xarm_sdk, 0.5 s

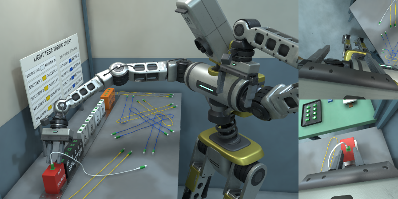R 677 -202 115, 38 52 -76, 81 -59 0, 30. L 159 176 387, 8 -5 -100, -1 -100 5, 110. Base. Camera 792 742 726, -46 -80 -39, -86 51 -3
right.set_servo_cartesian([676.9, -202.3, 115.2, -180.0, -40.4, 53.8])
right.set_gripper_position(234)
left.set_servo_cartesian([158.8, 176.1, 386.9, 177.1, -4.8, -0.2])
left.set_gripper_position(850)
base.move(0.0, 0.0, 0.0)

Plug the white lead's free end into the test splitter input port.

right.set_servo_cartesian([624.8, -226.3, 128.7, -176.4, -60.7, 39.5])
left.set_servo_cartesian([158.5, 176.0, 386.9, 177.1, -4.8, -0.2])
